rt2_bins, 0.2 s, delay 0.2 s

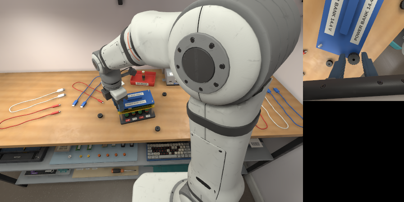R 394 286 119, 1 0 -100, -76 -64 -1, 33. Base. Camera 3 149 582, 67 -1 -74, -1 -100 0

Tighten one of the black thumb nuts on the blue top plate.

0 128 128 128 128 126 219 179 128 128 128
